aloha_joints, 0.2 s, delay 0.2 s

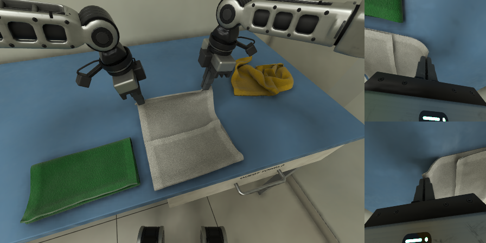R joints 92 24 -97 76 99 -75 -57, 527 -73 890, 2 19 -98, -95 -30 -8, 2. L joints 103 38 -111 104 94 -64 -9, 463 124 889, 13 -14 -98, 95 30 8, 3. Torso joints 363. Base. Head 0 52. Camera 116 0 1229, 62 0 -79, 0 -100 0
[1.805, 0.670, -1.945, 1.811, 1.649, -1.122, -0.163, 0.03, 1.600, 0.418, -1.691, 1.326, 1.727, -1.313, -1.001, 0.02, 0.363, 0.000, 0.000, 0.000, 0.001, 0.906]

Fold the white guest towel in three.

[1.921, 0.694, -1.924, 2.021, 1.659, -1.173, 0.017, 0.00, 1.690, 0.584, -1.679, 1.643, 1.725, -1.327, -0.845, 0.00, 0.363, 0.000, 0.000, 0.000, 0.001, 0.906]
